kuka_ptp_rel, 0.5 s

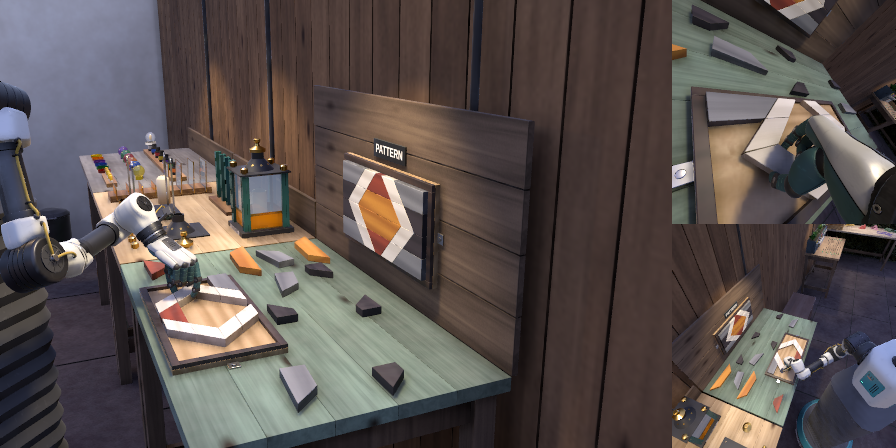R joints -20 22 116 -18 -99 94, 254 -427 34, 0 -3 -100, 1 -100 3, 23, tips 16 20 124, 16 71 125, 6 45 62, -10 42 56, -22 41 51. Torso joints 460. Base. Camera -1015 -1329 622, 89 36 -27, 37 -93 -1

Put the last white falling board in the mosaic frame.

PTP_REL {A1 -0.12, A2 1.85, A3 1.89, A4 1.76, A5 -1.47, A6 -0.24}
GRIP(34.5)
SET_thumb({thumb_x -2.3, thumb_y -33.3, thumb_z 5.2})
SET_index({index_x -2.1, index_y 32.9, index_z 6.1})
SET_middle({middle_x 0.0, middle_y -0.5, middle_z 2.5})
